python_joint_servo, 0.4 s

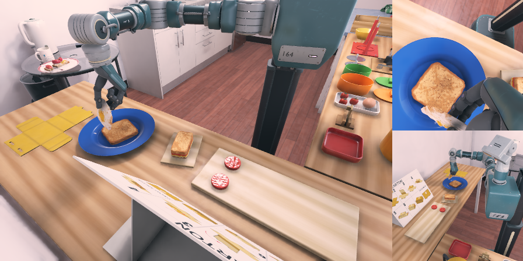R joints 95 88 -91 88 -89 94 34, 433 -549 150, 50 -31 -81, -67 45 -58, 5, tips 15 36 124, 23 56 125, 6 56 124, -10 41 61, -21 40 56. Torso joints 627. Base. Camera 859 -97 498, -73 -25 -64, -31 95 -2
arm.servo_j([1.657, 1.528, -1.587, 1.543, -1.548, 1.649, 0.597])
arm.gripper.move(0.005)
arm.move_thumb(0.015, 0.036, 0.124)
arm.move_index(0.023, 0.056, 0.125)
arm.move_middle(0.006, 0.056, 0.124)
arm.move_ring(-0.010, 0.041, 0.061)
arm.move_little(-0.021, 0.040, 0.056)
torso.move(0.627)
base.move(0.000, 0.000, 0.000)

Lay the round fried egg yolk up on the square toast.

arm.servo_j([1.603, 1.522, -1.609, 1.442, -1.556, 1.574, 0.528])
arm.gripper.move(0.004)
arm.move_thumb(0.015, 0.037, 0.123)
arm.move_little(-0.021, 0.040, 0.055)
